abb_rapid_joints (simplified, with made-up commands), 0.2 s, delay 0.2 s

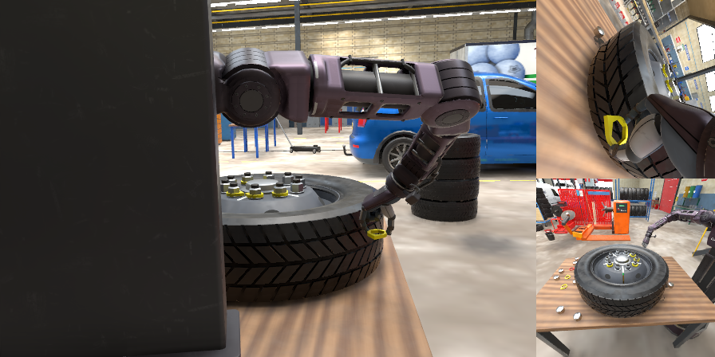R joints 23 89 -55 83 142 -38 -109, 396 -466 159, 27 -15 -95, 48 88 0, 24, tips 12 14 105, 13 64 105, 5 37 57, -8 35 51, -18 34 46. Torso joints 699. Base. Camera -573 -140 463, 98 -7 -17, -8 -100 -3
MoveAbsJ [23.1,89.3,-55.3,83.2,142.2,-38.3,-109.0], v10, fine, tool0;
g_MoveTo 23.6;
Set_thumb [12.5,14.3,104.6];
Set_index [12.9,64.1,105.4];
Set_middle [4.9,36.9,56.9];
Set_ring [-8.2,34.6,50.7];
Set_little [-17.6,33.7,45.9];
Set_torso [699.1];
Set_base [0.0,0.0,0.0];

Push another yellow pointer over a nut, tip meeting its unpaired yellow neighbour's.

MoveAbsJ [26.9,94.6,-47.4,89.1,133.5,-44.4,-92.9], v300, fine, tool0;
g_MoveTo 8.6;
Set_thumb [12.6,20.1,103.6];
Set_index [12.9,58.6,104.2];
Set_middle [4.9,36.9,56.1];
Set_ring [-8.2,35.4,49.0];
Set_little [-17.7,33.8,44.7];
